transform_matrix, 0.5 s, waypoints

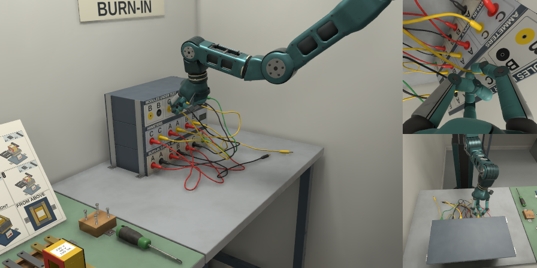R 683 54 1056, 64 -13 -76, 77 11 63, 17, tips 0 30 106, 9 5 149, -9 5 149. Base. Camera -133 1079 1441, 55 -77 -34, -82 -58 -1
matrix: -0.002 0.770 0.638 0.683 0.984 0.114 -0.134 0.054 -0.176 0.628 -0.758 1.056; gripper: 0.017; thumb: 0.000 0.030 0.106; index: 0.009 0.005 0.149; middle: -0.009 0.005 0.149
base: 0.000 0.000 0.000

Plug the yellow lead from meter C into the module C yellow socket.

matrix: -0.002 0.765 0.645 0.703 0.985 0.114 -0.133 0.053 -0.175 0.634 -0.753 1.060; gripper: 0.021; index: -0.011 -0.006 0.135; middle: 0.012 -0.007 0.134
